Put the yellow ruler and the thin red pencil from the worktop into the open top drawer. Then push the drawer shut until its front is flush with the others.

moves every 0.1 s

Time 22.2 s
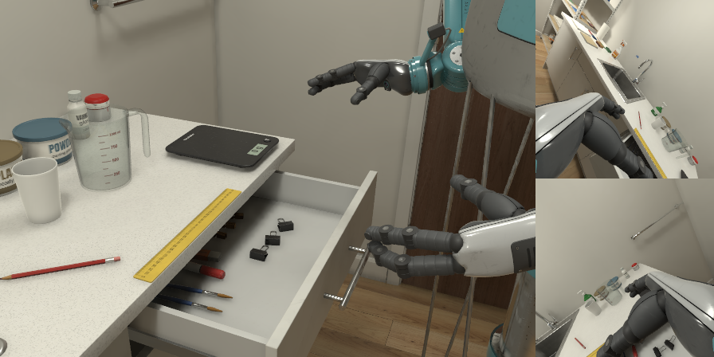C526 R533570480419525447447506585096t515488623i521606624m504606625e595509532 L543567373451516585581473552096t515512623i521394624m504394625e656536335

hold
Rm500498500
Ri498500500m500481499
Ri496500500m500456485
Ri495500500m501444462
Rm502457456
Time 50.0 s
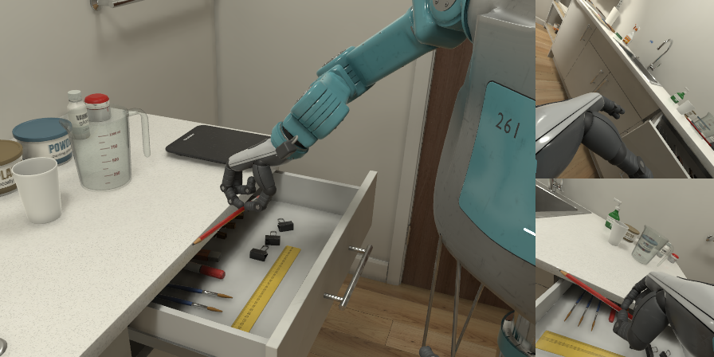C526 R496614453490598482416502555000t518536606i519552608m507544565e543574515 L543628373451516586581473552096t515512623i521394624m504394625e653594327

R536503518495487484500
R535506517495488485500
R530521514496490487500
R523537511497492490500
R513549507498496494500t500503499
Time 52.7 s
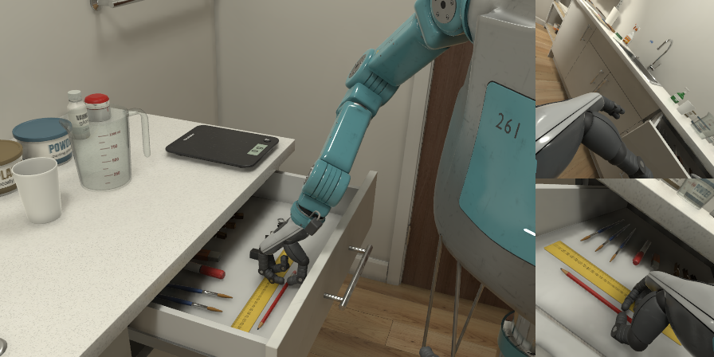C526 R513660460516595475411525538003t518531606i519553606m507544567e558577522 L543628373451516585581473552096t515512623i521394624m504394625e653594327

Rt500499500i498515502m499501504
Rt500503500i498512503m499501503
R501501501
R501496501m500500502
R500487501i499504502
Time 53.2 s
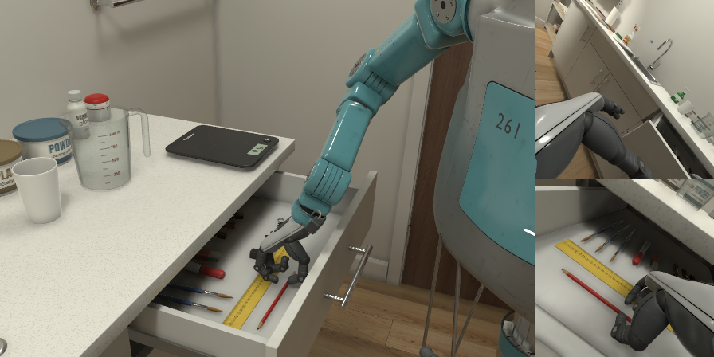C526 R513659460516596475411525538011t518531607i517568608m506545571e558576522 L543628373451516585581473552096t515512623i521394624m504394625e653594327

R499474500i500499501
R500464500i501494500m500498503
R500457500i501493499e488474513
R500454500m500499501
R499452500m500500501
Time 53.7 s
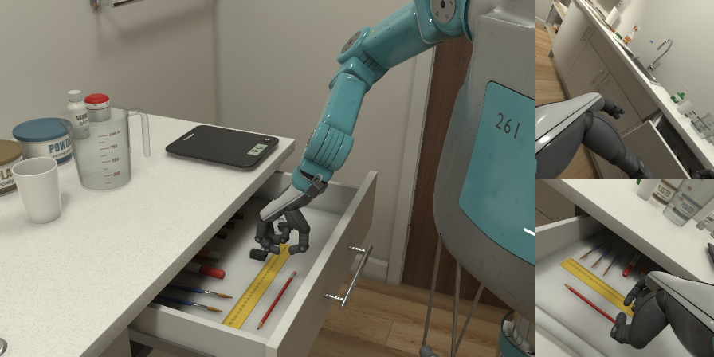C526 R513640460516595475411525538007t518531607i518563608m506543574e553565528 L543628373451516585581473552096t515512623i521394624m504394625e653594327

R500455500
R500461500
R500470500
R500479500
R500488500
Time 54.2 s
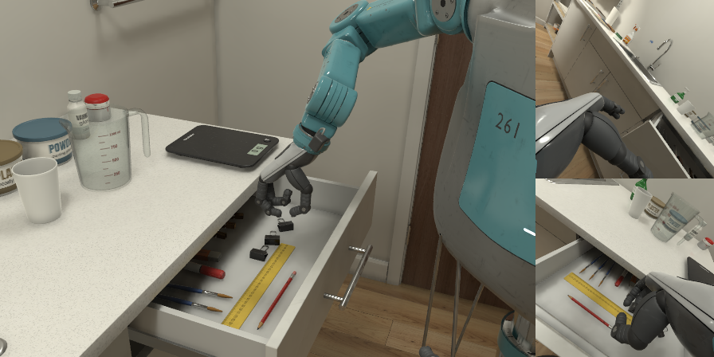C526 R513622460516595475411525538007t518532607i518562608m506543575e549554531 L543628373451516585581473552096t515512623i521394624m504394625e653594327

R500495499
hold
R500500500
hold
hold
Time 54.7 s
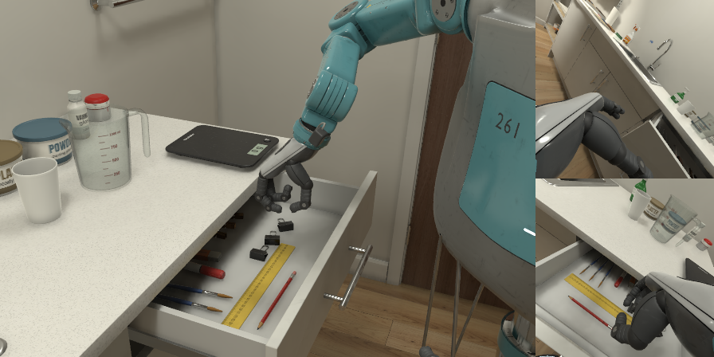C526 R513620460517595475411526538007t518532607i518562608m506543575e549554531 L543628373451516585581473552096t515512623i521394624m504394625e653594327

R500501500 L500498500e499497499
Re501498499 L500494500e499494498
R500501500e503497499 L500490500e499490497
Re504496498 L500486500e499486498
R500501500e506495497 L500483500e499483498
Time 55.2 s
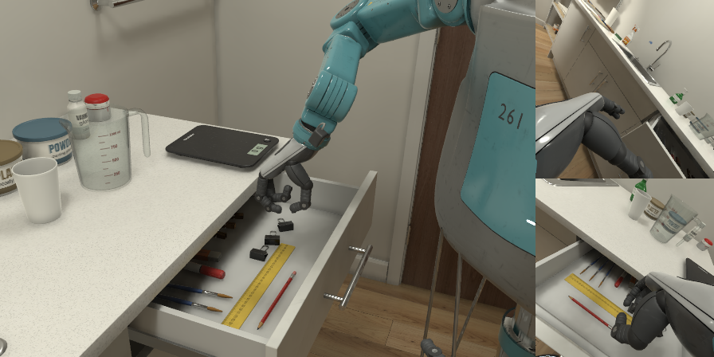C526 R513620460517595475411526538007t518532607i518562608m506543575e550552531 L543624373451516586581473552096t515512623i521394624m504394625e653590326

Re507495497 L500482500e499481498
Re507494496 L500481500e499480499
Re507493496 L500481500e500480499
Re506493496 L500482500e500481499
R501500500e505493497 L500484500e500484499
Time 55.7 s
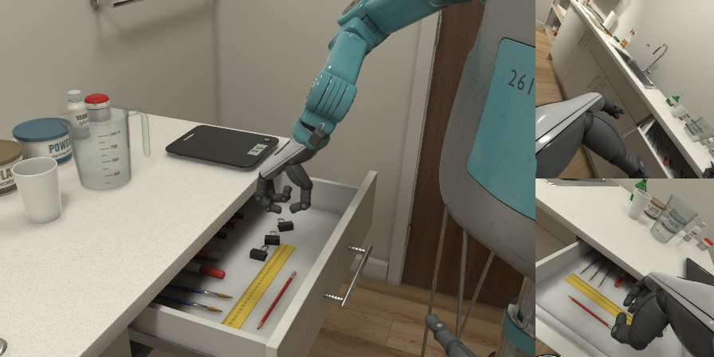C526 R513620460517595475411526538007t518532607i518562608m506543575e553549529 L543614373451516585581473552096t515512623i521394624m504394625e652580326

Re504494497 L500486500e500486499
Re504495498 L500489500e500489499
R500499500 L500493500e500493499
hold
hold
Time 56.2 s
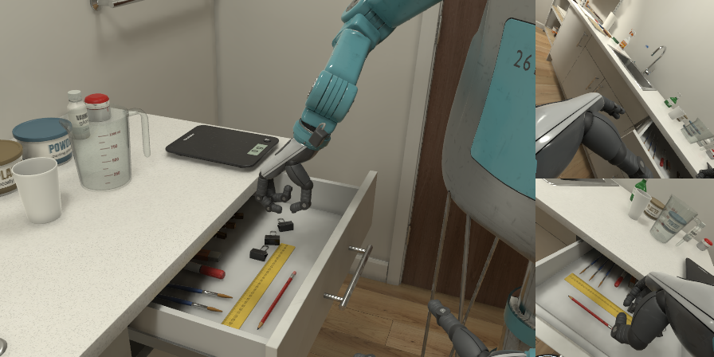C526 R513620460517595475411526538007t518532607i518562608m506543575e555547528 L543609373451516585581473552096t515512623i521394624m504394625e652575325

R504500503501500501500i500499500
R510500507502500503500t500504500i501495500 L500500500
R518499512503500505500
R524500516504500507500t500504500i501495500
R532501521506500509500i500495500
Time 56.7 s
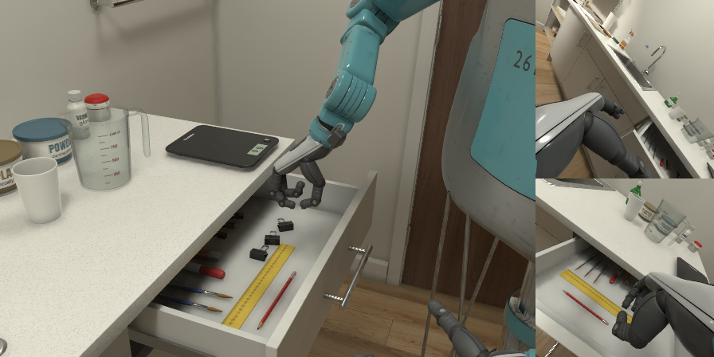C526 R519620465510597479410518539001t518535607i519558608m506543575e558544531 L543609373451516585581473552096t515512623i521394624m504394625e652575325

R540501526508500510500t500502500i500495500m500500499
R545501529508500512500i500495499
R548501531509501513500t500502499i501496499
R549501531509501513500t500503499
R549501532509501513500t500504500i500498500
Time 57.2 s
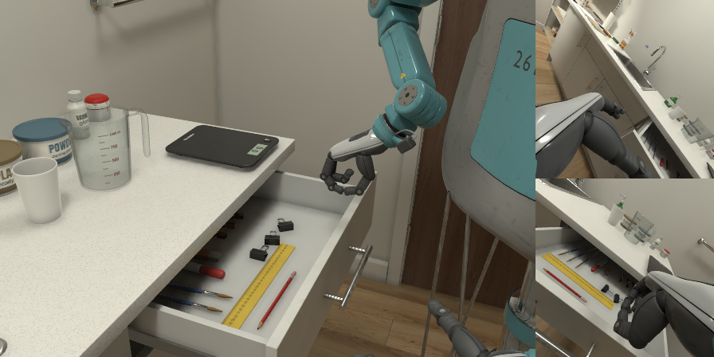C526 R542621480489599494409492540000t518538606i519552608m506543574e569539536 L543609373451516586581473552096t515512623i521394624m504394625e652575325

R549502532509500514500t500504500e529504503
R549503532510500514500t500504500e531508500
R547509531510501514500t500502498i500497498m500500499
R543518530510501514500i501497498m500500497
R530534523509501513500
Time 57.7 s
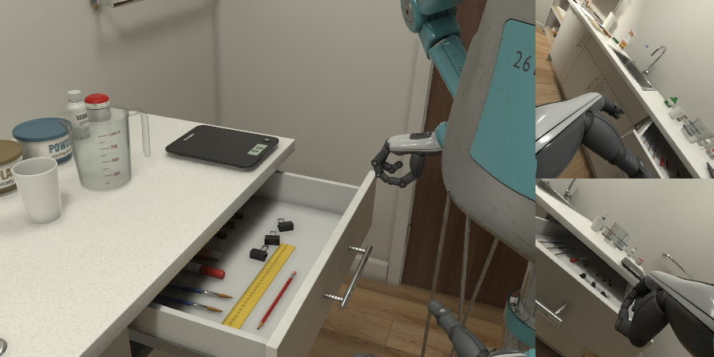C526 R566624497464593510415463537000t517540606i519551608m506543573e586544536 L543609373451516586581473552096t515512623i521394624m504394625e652575325

R516548514507500510500m500500497
R503554507506501508500m500500497
R497554504505501506500
R494549503504501505500
R493540503503500503500e502529470
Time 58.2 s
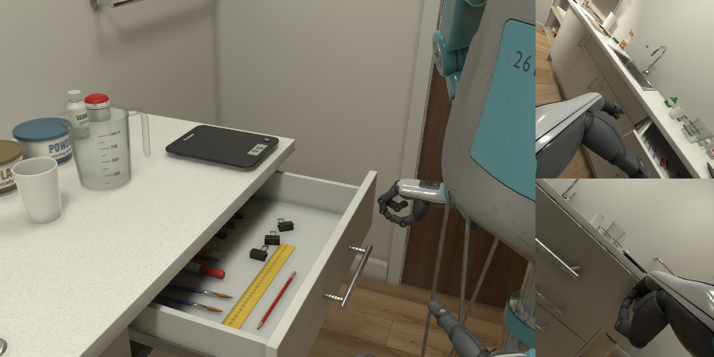C526 R568650502450584520422447533000t517540606i520551608m506543569e599563520 L543609373451516585581473552096t515512623i521394624m504394625e652575326

R487526506502500502500
R480514509
R476505511
R472501512
R464500516
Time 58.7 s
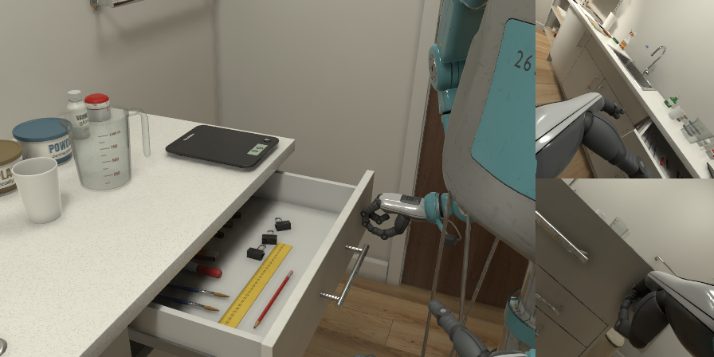C526 R558658506448583521423444532000t517539606i520550607m506543568e595568516 L543609373451516585581473552096t515512623i521394624m504394625e652575325

R456500519i500500499
R452500520t501502499
R452500521
R452499521
R452499521t500501499
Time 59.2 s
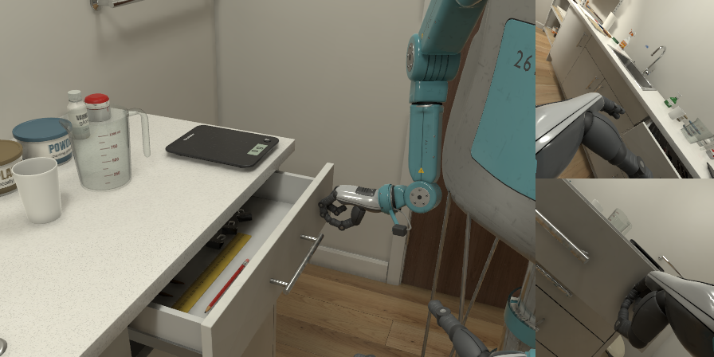C526 R536658515448583521423444532000t518539606i520550607m506543568e584565520 L543609373451516585581473552096t515512623i521394624m504394625e652575325

R452499521
R453499520
R457499518
R463499516
R471499512
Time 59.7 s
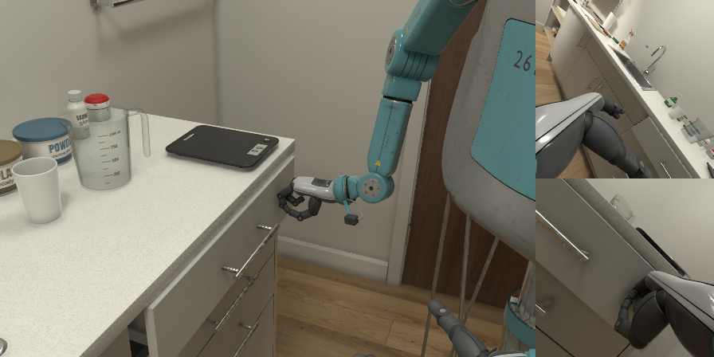C526 R514658525448583521423444532000t518539606i520550607m506543568e574564520 L543609373451516585581473552096t515512623i521394624m504394625e652575325

R479499509
R484500507
R486500506
R488500506i500501500
R491500504
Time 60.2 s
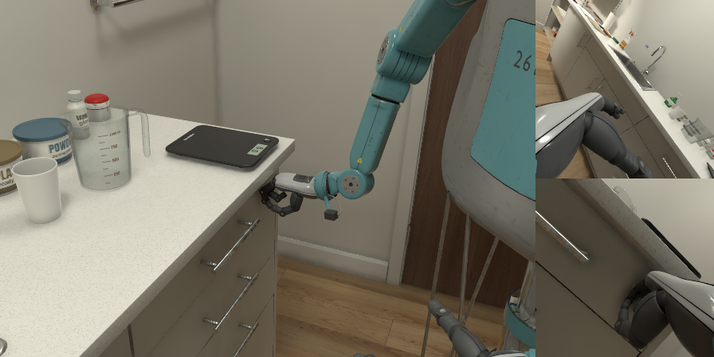C526 R505658529449583521423444532000t517539606i520551607m506543568e571565519 L543609373451516585581473552096t515512623i521394624m504394625e652575325

R495500502501500500500i500499500
hold
hold
hold
hold
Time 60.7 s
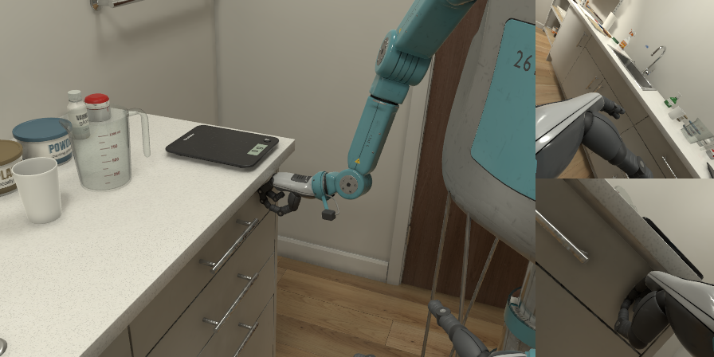C526 R504658529448583522424444532000t517539606i520550607m506543568e570565518 L543609373451516585581473552096t515512623i521394624m504394625e652575325

hold
R503500499
R509500496i500501499
R519500492t500500499i500502500m500500501e504495506
R527498489t500499500i500505500m500500502e508494507
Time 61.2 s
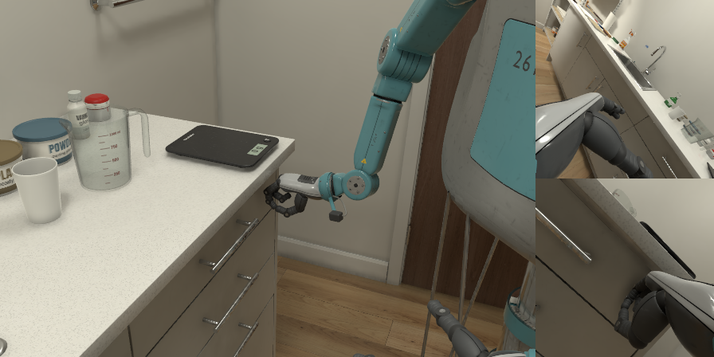C526 R509657527448583522424444532000t517539605i519552607m506543569e571564520 L543609373451516586581473552096t515512623i521394624m504394625e652575325

R534494486t500491502i499511501m500500505
R538491484t500497501i499506501m500500505
R535489486t500493500i498508500
R529489488i499504500
R521492491t500491500i499509500
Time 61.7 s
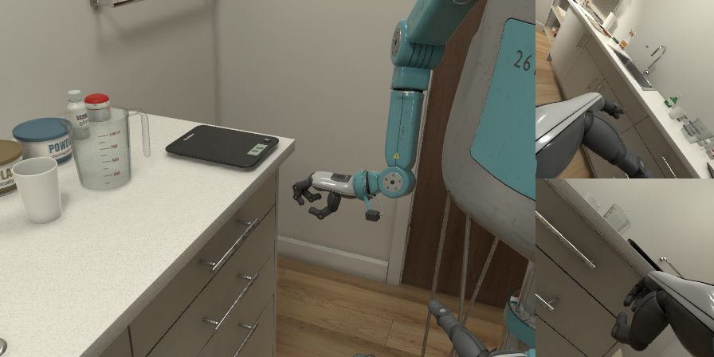C526 R526652519449583522423444532008t517531606i518563608m506543574e578560525 L543609373451516585581473552096t515512623i521394624m504394625e652575325

R513496494t499489501i498512500
R506498497t498488502i498514500
Rt499491501
Rt499494500
hold
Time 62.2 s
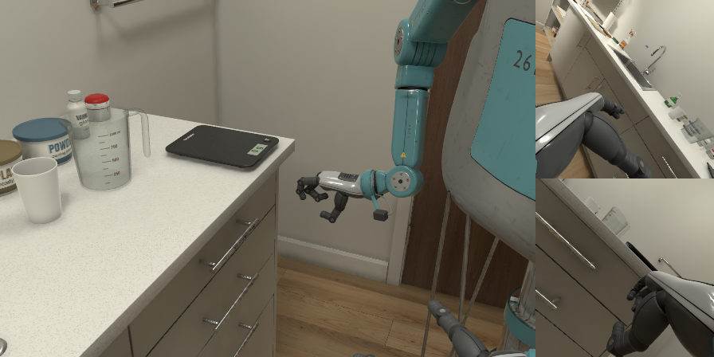C526 R529652518449583522423444532029t516517607i516578608m506543574e580560525 L543609373451516585581473552096t515512623i521394624m504394625e652575325

hold
Rt500499500
hold
hold
hold
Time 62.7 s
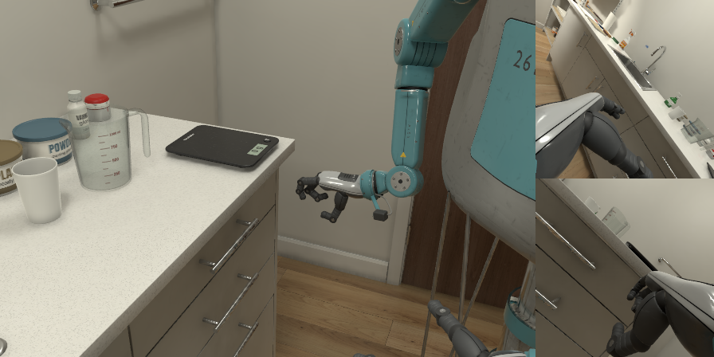C526 R529652518449583522423444532030t516516607i516578608m506543574e580560525 L543609373451516585581473552096t515512623i521394624m504394625e652575325

hold
hold
hold
hold
hold
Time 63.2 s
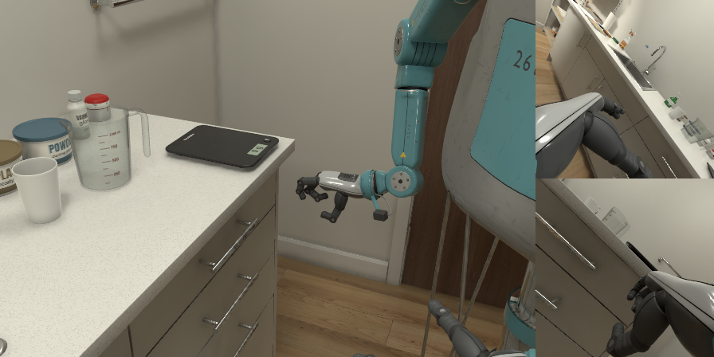C526 R529652518449583522423444532030t516516607i516578608m506543574e580560525 L543609373451516585581473552096t515512623i521394624m504394625e652575325

done
